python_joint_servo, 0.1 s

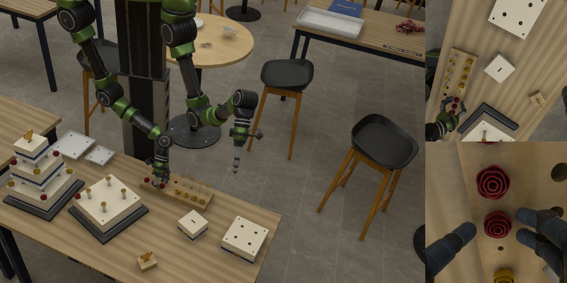R joints -73 15 55 -43 -70 -76, 287 201 782, 2 7 -100, -97 25 0, 38, tips 0 -28 146, 12 27 147, -12 27 147. L joints 49 23 117 29 -107 151, 439 550 1194, 0 0 -100, 100 4 0, 126, tips 0 75 145, 12 -74 147, -12 -74 147. Torso joints 768. Base. Camera 1623 569 2293, -75 -8 -66, -17 98 7
right.servo_j([-1.265, 0.265, 0.957, -0.748, -1.221, -1.330])
right.gripper.move(0.038)
right.move_thumb(0.000, -0.028, 0.146)
right.move_index(0.012, 0.027, 0.147)
right.move_middle(-0.012, 0.027, 0.147)
left.servo_j([0.847, 0.409, 2.035, 0.509, -1.876, 2.636])
left.gripper.move(0.126)
left.move_thumb(0.000, 0.075, 0.145)
left.move_index(0.012, -0.074, 0.147)
left.move_middle(-0.012, -0.074, 0.147)
torso.move(0.768)
base.move(0.000, 0.000, 0.000)

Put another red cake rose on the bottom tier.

right.servo_j([-1.266, 0.278, 0.913, -0.757, -1.197, -1.305])
right.move_index(0.012, 0.027, 0.146)
